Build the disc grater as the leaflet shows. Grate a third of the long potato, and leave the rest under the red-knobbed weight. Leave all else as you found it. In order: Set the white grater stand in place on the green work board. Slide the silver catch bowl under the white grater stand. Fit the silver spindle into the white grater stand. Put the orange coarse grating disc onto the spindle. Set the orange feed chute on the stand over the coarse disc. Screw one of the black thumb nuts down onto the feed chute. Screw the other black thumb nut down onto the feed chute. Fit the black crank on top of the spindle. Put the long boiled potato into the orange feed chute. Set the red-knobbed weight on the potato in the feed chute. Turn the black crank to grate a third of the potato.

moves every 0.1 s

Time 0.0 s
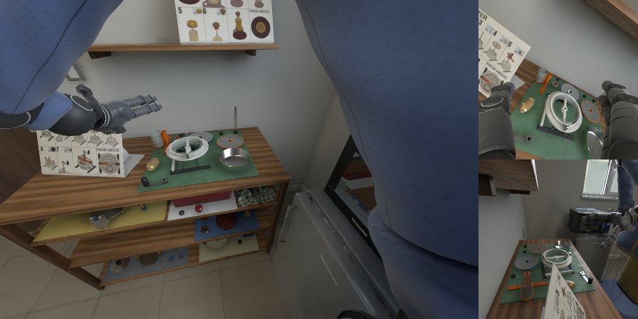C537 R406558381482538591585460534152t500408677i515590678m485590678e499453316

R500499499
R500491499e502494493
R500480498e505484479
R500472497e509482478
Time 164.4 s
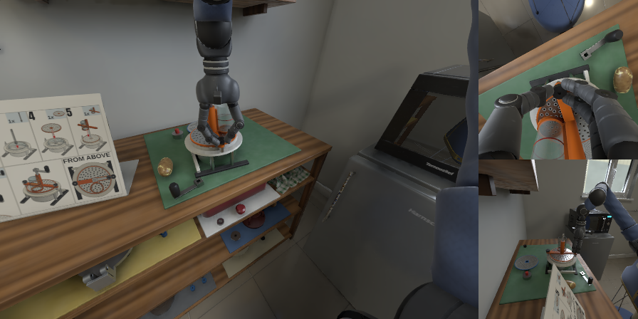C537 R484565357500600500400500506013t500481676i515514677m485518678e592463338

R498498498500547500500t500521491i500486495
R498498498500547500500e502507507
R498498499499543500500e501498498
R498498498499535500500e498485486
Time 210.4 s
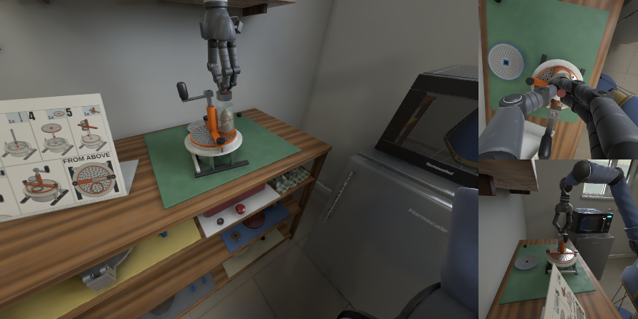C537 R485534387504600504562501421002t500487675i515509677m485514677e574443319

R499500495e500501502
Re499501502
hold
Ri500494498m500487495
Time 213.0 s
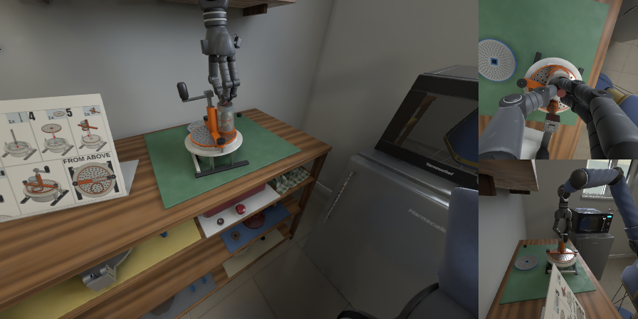C537 R485543386506600499562496421002t500487675i515509677m485514678e571443320

Rt500499500i500501500m500501500
Rt500498500i500503500m500502500
Rt500497500i500504500m500503500
Rt500494500i500508501m500505500
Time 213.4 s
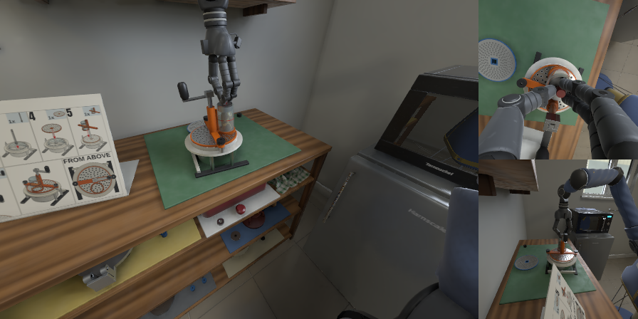C537 R485543386506600499562496421007t500485675i515511677m485517678e571443320

Rt500491501i500513501m500507500
Ri500510501
Ri500509501m500502500
Ri500502500
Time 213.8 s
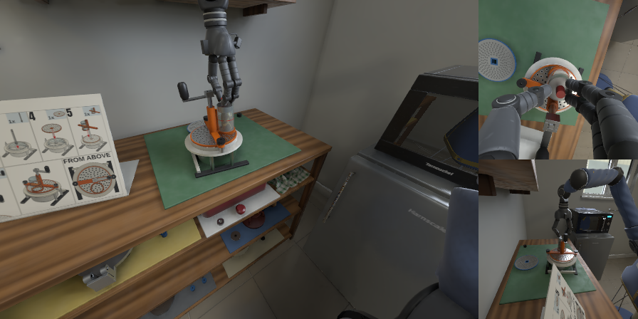C537 R485543386506600499562496421024t500476676i515523678m485524678e571443320

R499495499
R499485499
R499473498i500499500
R499460498
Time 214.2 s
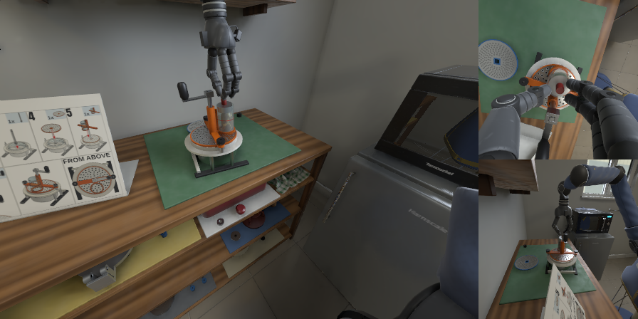C537 R485536386506600499562496421024t500476676i515523678m485523678e569441317

R499455499
R499462499
R499474499
R499487499e489494491
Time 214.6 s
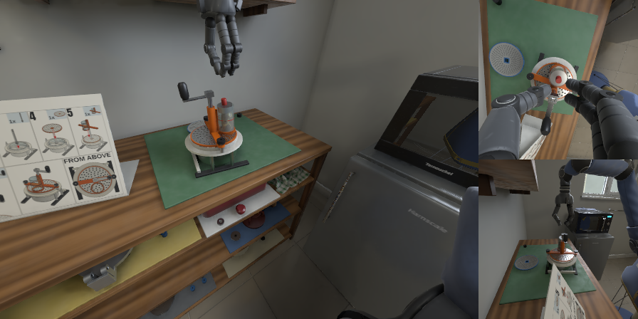C537 R485521386505600499562496421024t500476676i515523678m485523678e563435309

Re494497496
hold
hold
Rt500494500i500506500m500506500
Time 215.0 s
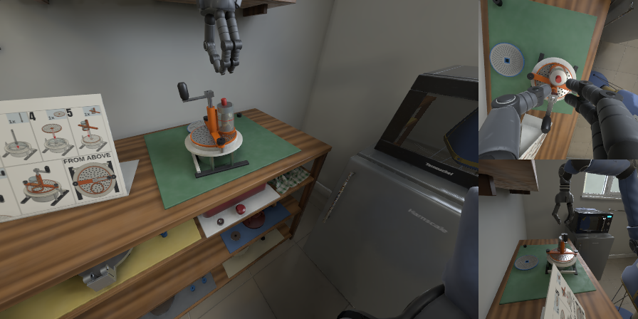C537 R485520386506600499562496421024t500476676i515523678m485523678e562434307

Rt500486500i500514500m500514500
Rt500478500i500522500m500522500
Rt500474500i500526500m500526500
Rt500473500i500528500m500528500
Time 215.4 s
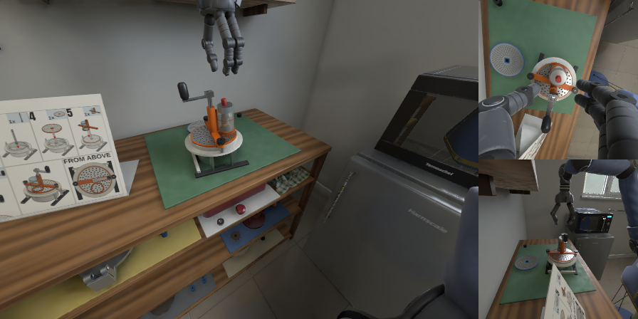C537 R485520386506600499562496421072t500451677i515546678m485547678e562434307

Rt500474500i500528500m500528500
Rt500473500i500528500m500525500
Rt500472500i500525500m500522500
Ri500521500m500517501
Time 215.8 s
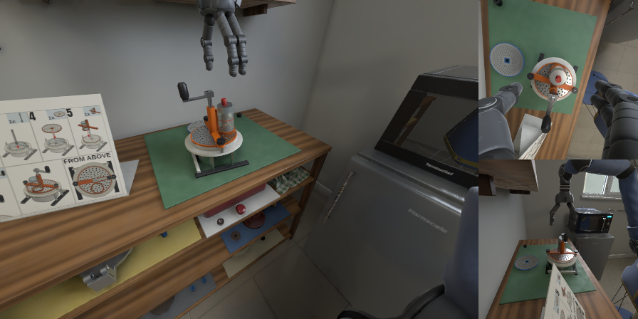C537 R485520386506600499562496421131t500422677i515576679m485574679e562434307

Rt500488500
Rt500495500i500507499m500510499
Rt500497500
hold
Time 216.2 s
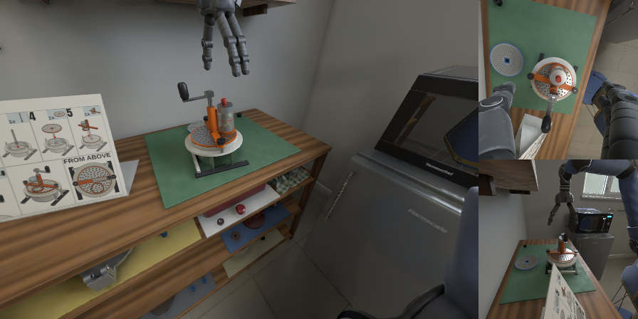C537 R485520386506600499562496421152t500409677i515590678m485589678e562434307

R499498498501496500500
R499498496501491501500
R499499493502482503500
R498499491504473505500
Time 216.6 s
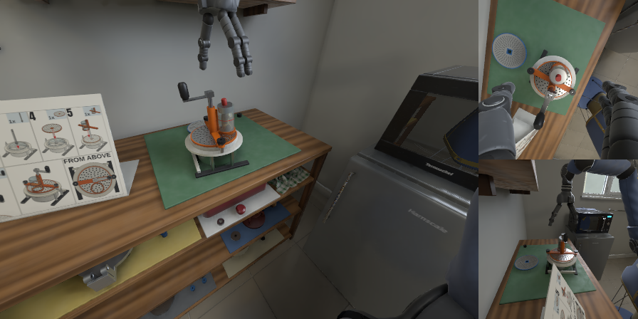C537 R485520385503600503577500436152t500408677i515591678m485590678e566434306

R498499490505466505500e536505499
R498499490507462505500e541511508
R497500492508460504500e544517515
R498500493509459503500e543520517
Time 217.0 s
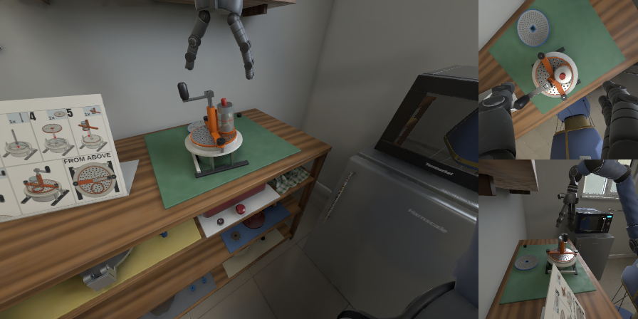C537 R483520381492599512599509491152t500408677i515591678m485590678e582438308

R498501494510460503500e539519512
R499501495511460502500e537519511
R499500495512461501500e534519511
R499501497513463500500e531516507
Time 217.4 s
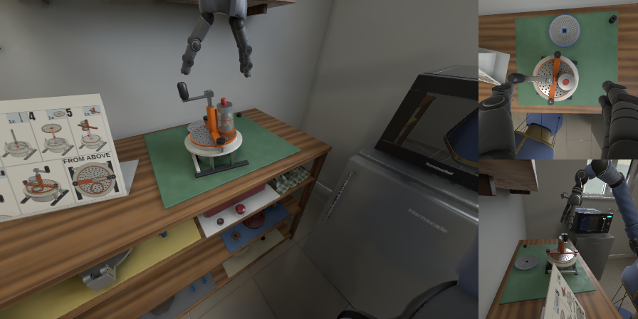C537 R483521380480596520585507552152t500408677i515591678m485590678e598445312

R498505498511471499500e525519513
R496511500507481499500e517519517
R493516503504490500500
R490517504
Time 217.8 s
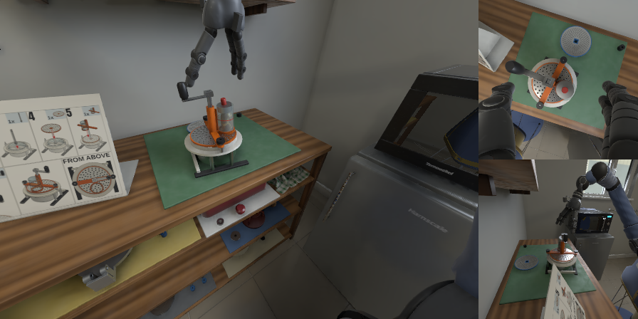C537 R481527381475594524569500572152t500408677i515591678m485590678e604451317

R487512508500499500500
R484504514500500500500
R483500524
R484499536
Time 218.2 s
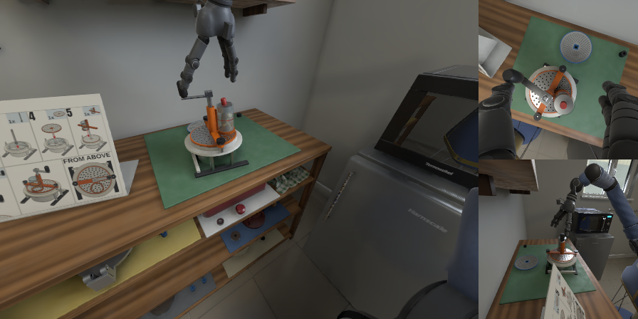C537 R474529390475594523569500573152t500408677i515591678m485590678e598452323

R492499543e481503515
R503499545e489504512
R516498541t500501500e500507509
R528499535t500503500e510508505
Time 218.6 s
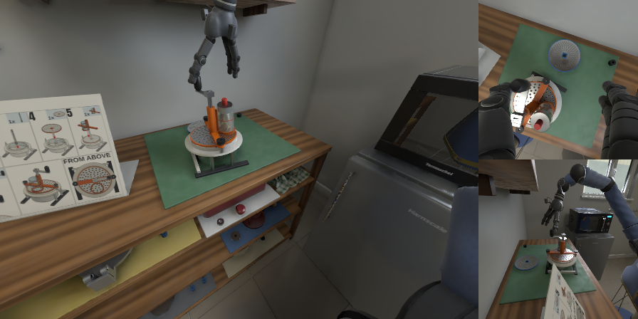C537 R478529409475594523568501573152t500405675i515591678m485590678e592454328

R537499525t500504501
R543499514
R545499501t500506503
R545499488t500507503
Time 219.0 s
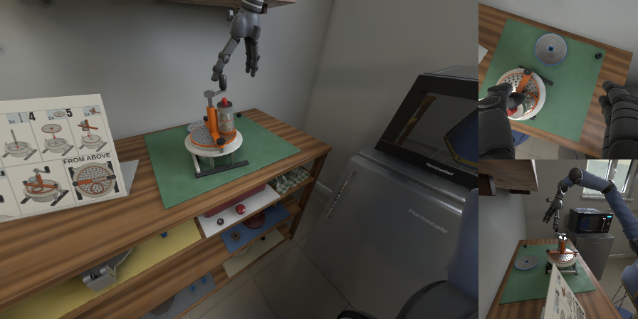C537 R494530414474594523569501573152t500405675i515591678m485590678e604458325

R540498475t500507503
R532499464t500505502e536504476
R519498457
R507498453
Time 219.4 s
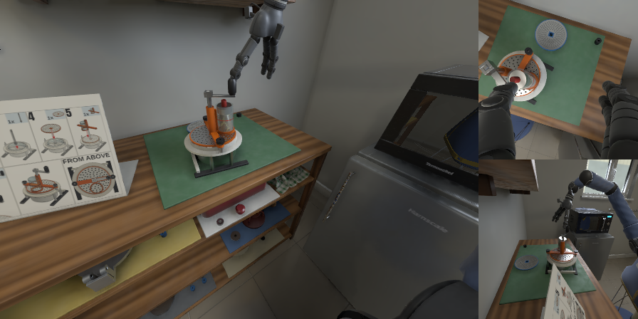C537 R509529398474594524570500572152t500413678i515591678m485590678e620459315

R494499454t500498499
R482499456t500496499e503496491
R470499463t500495498e491491497
R461498471t500494498e481490504
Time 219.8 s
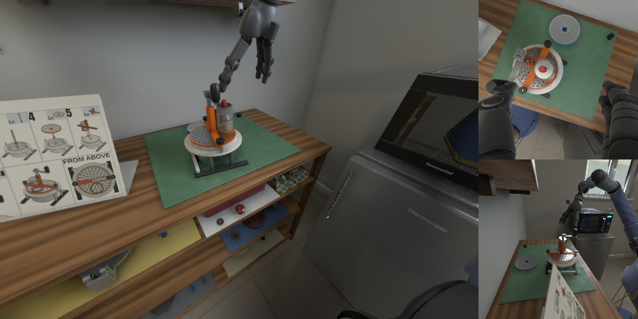C537 R500529381475594525569499572152t500412678i515591678m485590678e621457311

R456499484t500494498e473490511
R453499496t500493498e466491516
R455498509e464493519
R459499521t500495498e464496520
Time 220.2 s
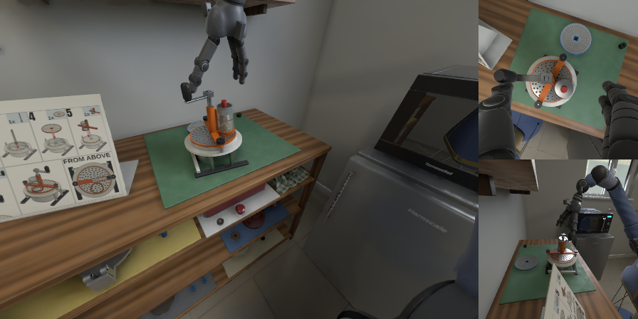C537 R483529381476594524569499572152t500406676i515591678m485590678e606452317

R468499532
R478499539t500499499
R491499543t500501500
R504499544t500503500
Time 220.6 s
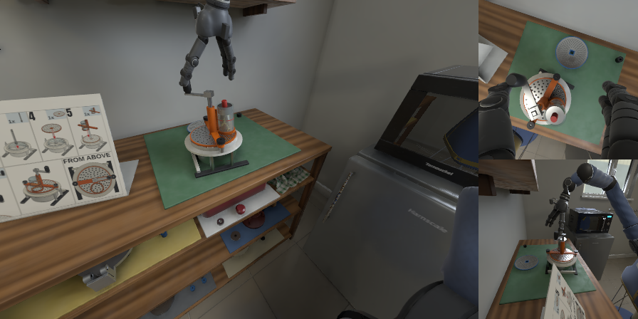C537 R473529400475594523568500573152t500403675i515591678m485590678e593452325

R517499541t500504501e500507509
R527498536t500505502e509506504
R536497526e519507499
R543499515t500506503
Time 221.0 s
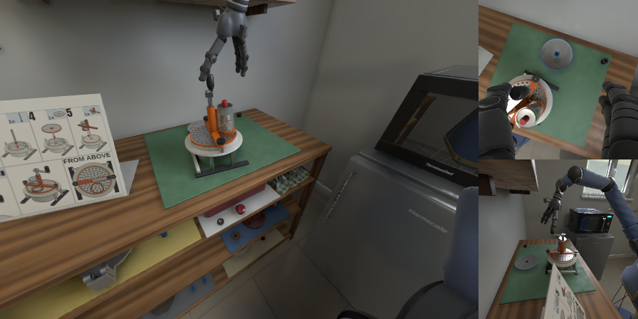C537 R487529414475594523569501573152t500404674i515591678m485590678e596454326

R545499501t500507503
R544499489t500507503
R539499476t500506503
R531499466t500504502e540515488
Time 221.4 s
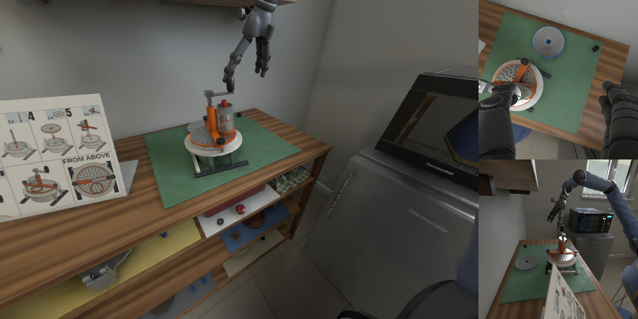C537 R503529410474594524569501572152t500410677i515591678m485590678e612458320

R520499458e535515490
R508499454t500499500
R494498453t500497499
R482498455t500495498
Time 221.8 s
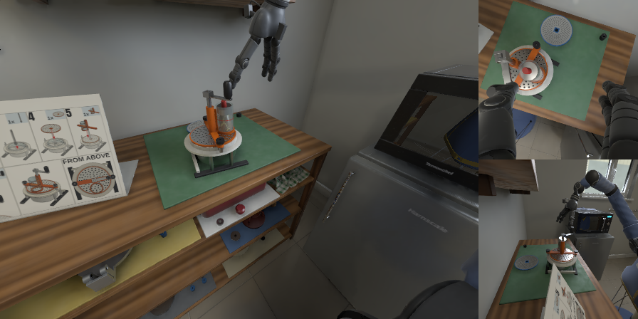C537 R507529389475594525570500572152t500413679i515591678m485590678e624461314

R471498462t500494497
R462499471t500494497e481489504
R456499483t500493497e472487509
R453498495e466490514
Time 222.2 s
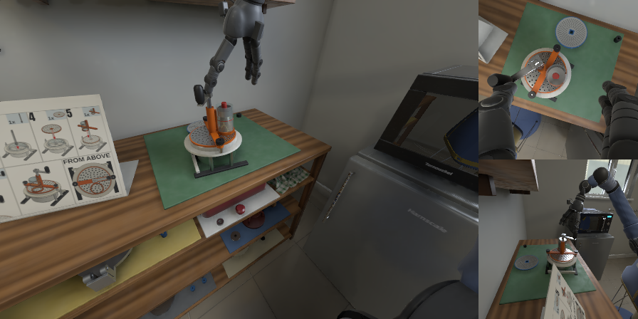C537 R490529379476594524569499572152t500411678i515591678m485590678e615456315

R454499509t500493497e464493518
R459499521t500493497e464496520
R468499531e468500520
R477499539e473503519
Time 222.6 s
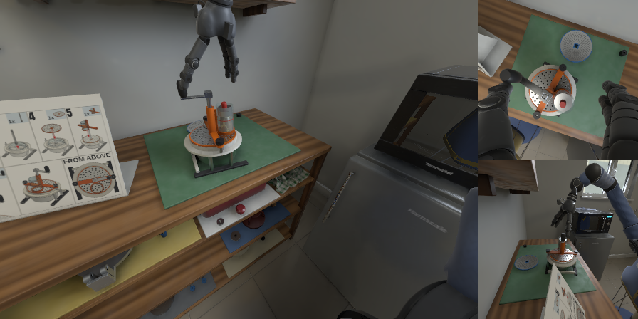C537 R474529390476594523569500573152t500404675i515591678m485590678e598453323

R490499543e481505516
R503499544t500502501
R512498538t500504502
R516498529t500505503
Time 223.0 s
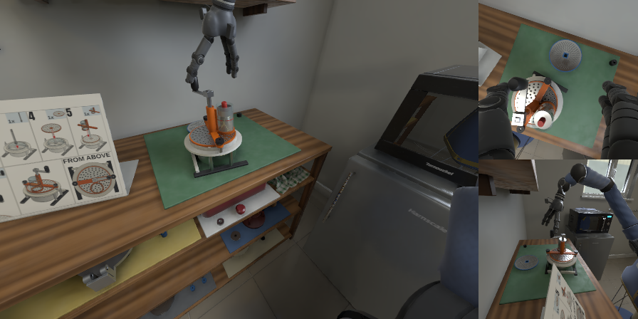C537 R476529408475594523568501573152t500403674i515591678m485590678e592455328

R513499517t500506503
Rt500507503
Rt500508504
Rt500508503
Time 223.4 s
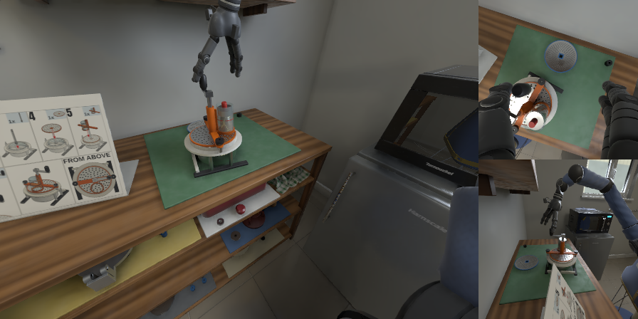C537 R479529411475594523569501573152t500406676i515591678m485590678e593456329

Rt500507503
hold
Rt500505502
hold
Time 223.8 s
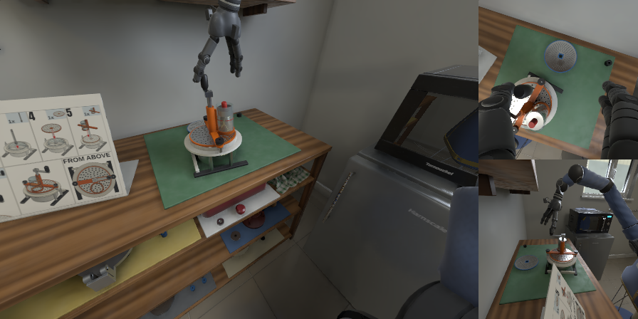C537 R479529411475594523569500572152t500409677i515591678m485590678e593456329

hold
R507499504t500503501
R517499509
R532499509t500502501
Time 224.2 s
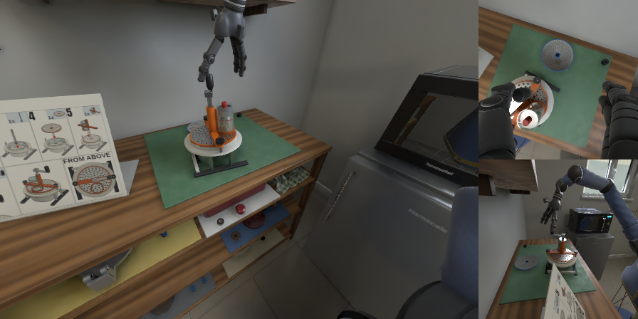C537 R482529413475594524569500573152t500409677i515591678m485590678e596457329

R543499504
R545499493e535504485
R542499481
R534498469
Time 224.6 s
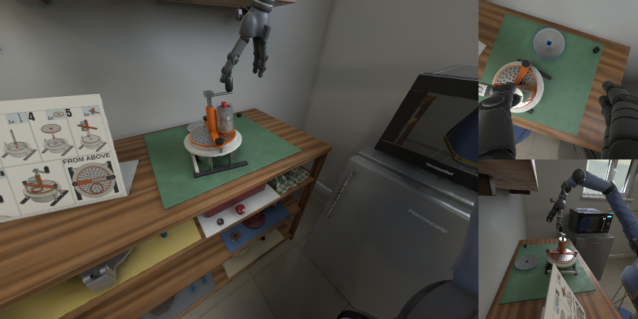C537 R503530409474594524569501572152t500411678i515591678m485590678e611459322

R525499461t500501500
R512499455t500499499
R500498453t500497498e517499483
R486498455t500495498
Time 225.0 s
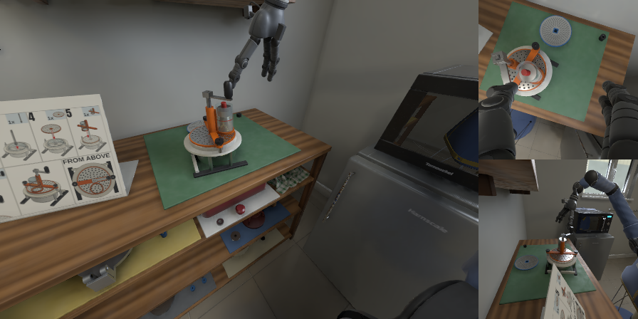C537 R508530393475594525570500572152t500413678i515591678m485590678e623460313

R475498459t500494498
R465499468t500493497
R458499478t500493497e475489507
R453499491t500493497
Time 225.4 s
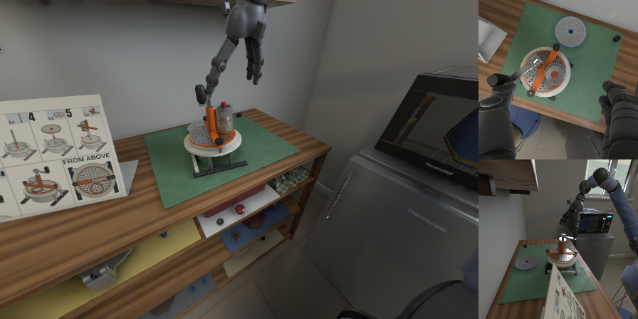C537 R494530379476594524569499572152t500411678i515591678m485590678e616455313

R453498503t500493497
R457499516t500493497
R464499528
R475499537t500498500e470500517
